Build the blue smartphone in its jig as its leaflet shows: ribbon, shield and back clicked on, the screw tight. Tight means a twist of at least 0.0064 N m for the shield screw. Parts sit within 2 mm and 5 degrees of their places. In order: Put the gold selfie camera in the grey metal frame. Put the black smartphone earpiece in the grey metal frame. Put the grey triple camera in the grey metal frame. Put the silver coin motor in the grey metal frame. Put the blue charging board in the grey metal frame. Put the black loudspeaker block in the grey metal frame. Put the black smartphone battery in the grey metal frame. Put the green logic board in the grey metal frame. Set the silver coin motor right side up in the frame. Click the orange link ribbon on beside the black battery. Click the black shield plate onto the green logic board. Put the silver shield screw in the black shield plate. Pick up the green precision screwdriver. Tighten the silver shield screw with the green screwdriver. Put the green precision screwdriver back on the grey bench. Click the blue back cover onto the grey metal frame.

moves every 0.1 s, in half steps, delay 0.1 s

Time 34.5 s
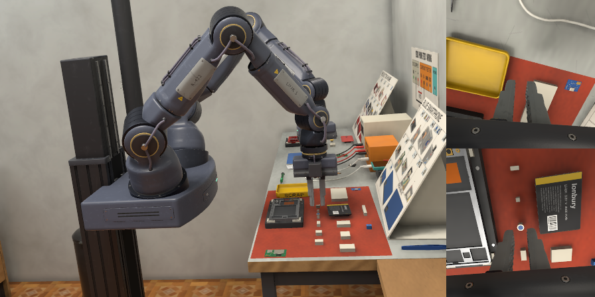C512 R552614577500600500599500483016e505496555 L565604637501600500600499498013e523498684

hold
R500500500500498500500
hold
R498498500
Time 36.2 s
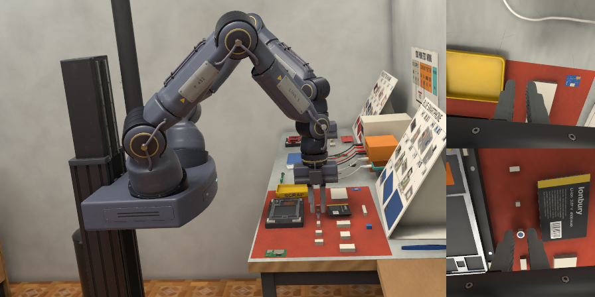C512 R552620577500600500599500484016e508499556 L566604638500600500599500488013e523498685

R498506500
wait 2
R498498500500500500497
R498498500500500500496
hold
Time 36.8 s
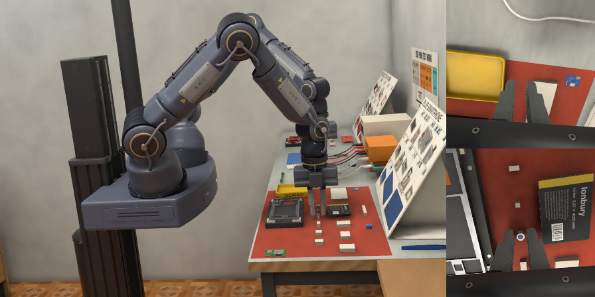C512 R552621577500600500599500484016e509500556 L566604638500600500599500488013e523498685

hold
R498500500500500500497
hold
R498498500
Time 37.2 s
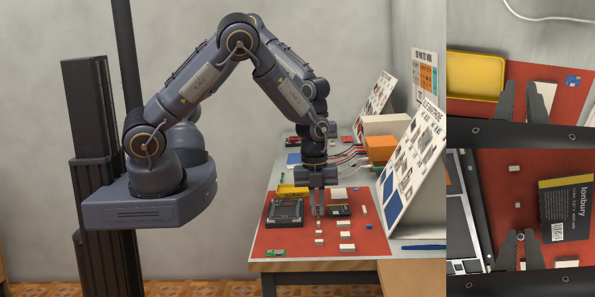C512 R552621577500600500599500484009e509500556 L566604638500600500599500488013e523498685

R498490500
R498482500
R498474500
R498470500
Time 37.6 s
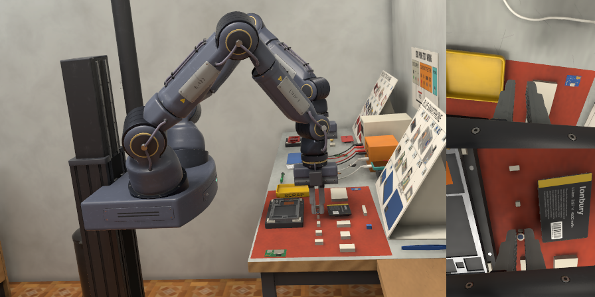C512 R552619577500600500599500484009e507499556 L566604638500600500599500488013e523498685

R500478500
hold
hold
R498498500
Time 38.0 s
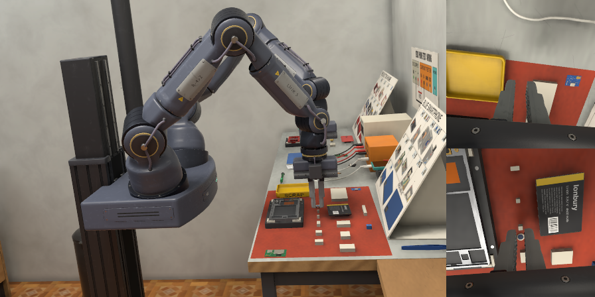C512 R552615577500600500599500484009e506497555 L566604638500600500599500488013e523498685

R496496500
R484488496
R468480494
R438482486
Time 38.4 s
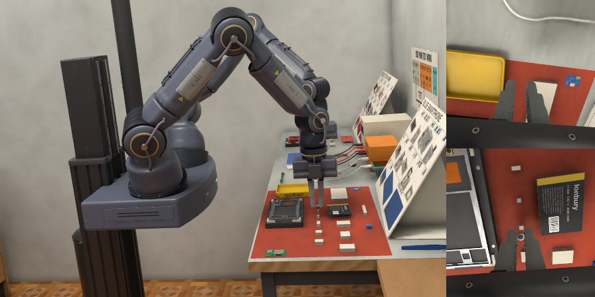C512 R552615577500600500599500484009e505496555 L566604638500600500599500488013e523498685

R414492482
R406500480
R416504482
R444516488
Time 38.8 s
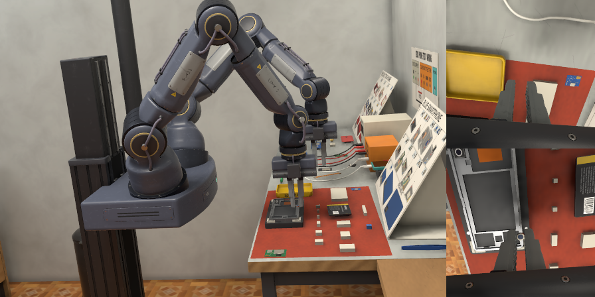C512 R536613574500600500599500484009e497489553 L565604638500600500599500488013e523498685

R472526494
R492520498
hold
hold
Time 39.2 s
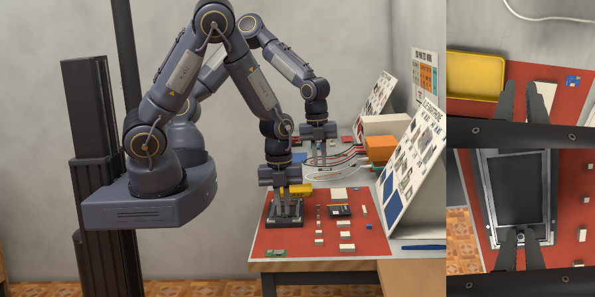C512 R529617572500600500599500484009e497489553 L566604638500600500599500488013e524498685

hold
R500504500
R502508500
R502508500
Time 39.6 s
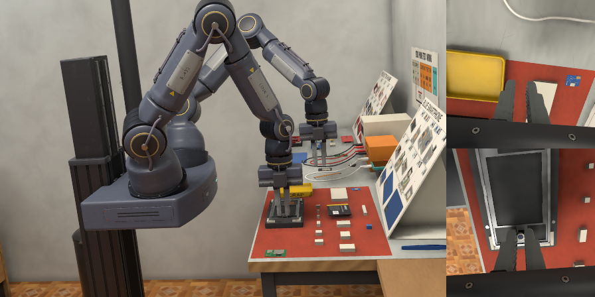C512 R529618572500600500599500484009e497490553 L566604638500600500599500488013e523498685

R500506500500500500504
hold
hold
hold
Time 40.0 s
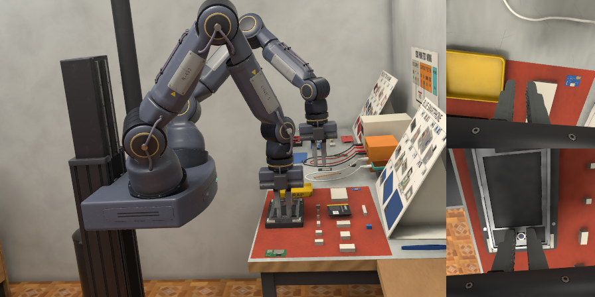C512 R530619572500600500599500484013e498490553 L566604638500600500599500488013e523498685

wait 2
R500488500 L518506494
R498474498500502498540 L540512486
R496462490500508498540 L566522478e544552478
R488458476500518500540 L580526472
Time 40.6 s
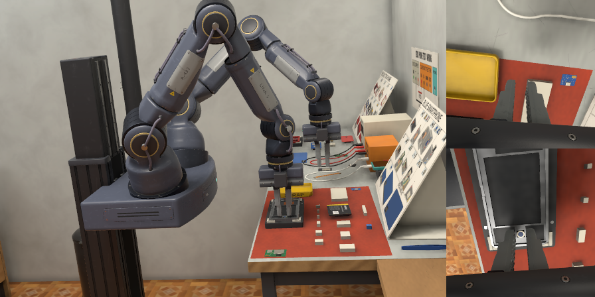C512 R530615572500600500599499483013e494488552 L571606636500600500599500488013e528504683

R480466446500540502540 L586530472
R470476416500562500540 L580530472
R464484400502574500540 L556534480
R462488398502578500532 L528534490
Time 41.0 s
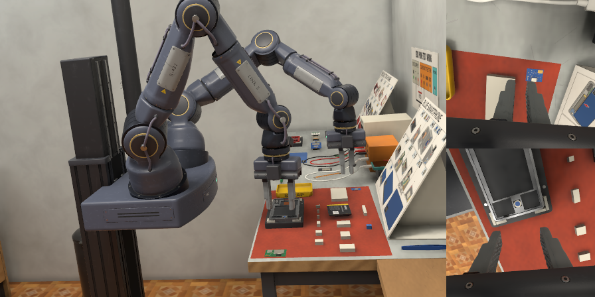C512 R525609559500600500588500452062e484483546 L588612630500600500599500488013e537517676

R462488394500580500500 L508522498
R464488396498578500500 L500506500
R464486396498578500500
R464486394500580500500
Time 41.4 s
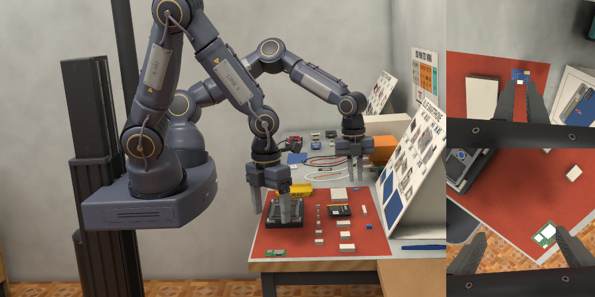C512 R518607537501600500548500412087e475481540 L590616630500600500599500488013e538519675

R464488402500574500500
R466490406500572500500
R474490426500556500500
R480492448500540500500
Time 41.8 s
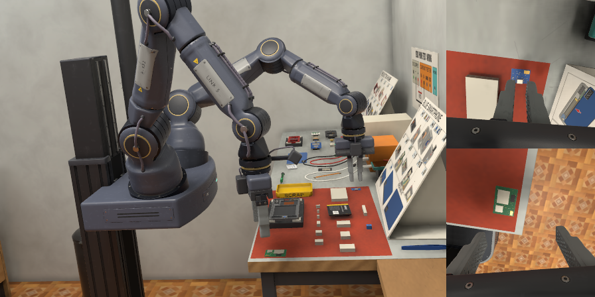C512 R512605519501600500502500400087e470481537 L590616629500600500599500488013e538519675

R488496474498520500500
hold
hold
hold
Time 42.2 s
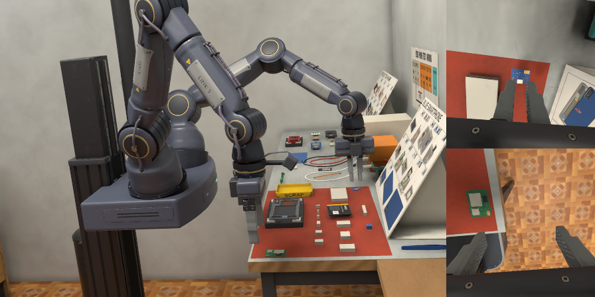C512 R509604512501600500484500401087e469481536 L590616629500600500599500488013e538519675

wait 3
L500500502
hold
hold
R498498500 L498498502
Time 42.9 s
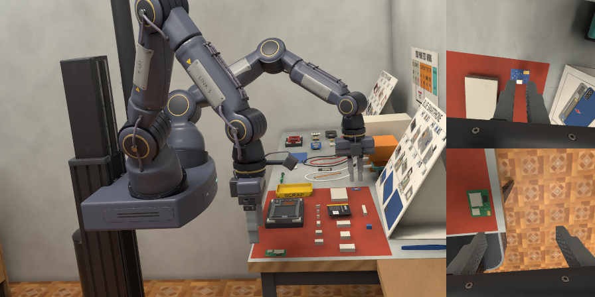C512 R509604512501600500484500401087e470481536 L591617630500600500599500488013e538519675

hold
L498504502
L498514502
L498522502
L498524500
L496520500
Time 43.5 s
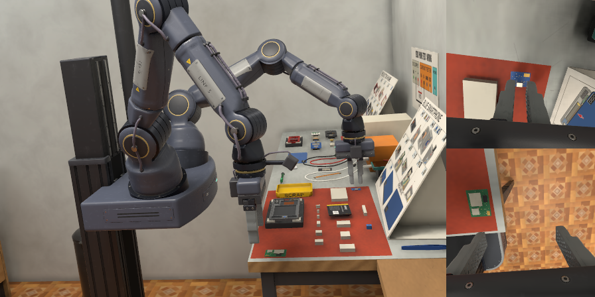C512 R509604512501600500484500401087e469481536 L591620630500600500599500488013e539521674

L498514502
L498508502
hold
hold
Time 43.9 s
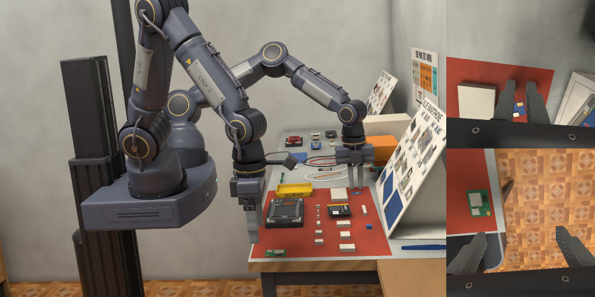C512 R509604512501600500484500401087e469481536 L590623630500600500599500488013e540523674

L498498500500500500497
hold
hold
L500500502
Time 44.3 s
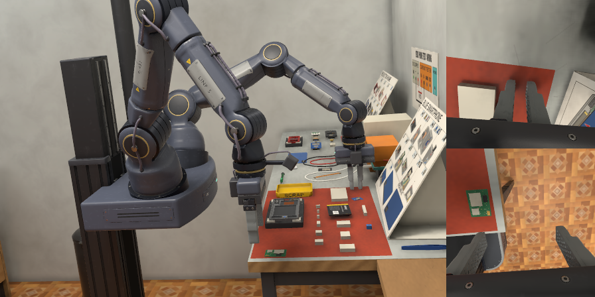C512 R509604512501600500484500401087e469481536 L590623630500600500599500488013e540523674

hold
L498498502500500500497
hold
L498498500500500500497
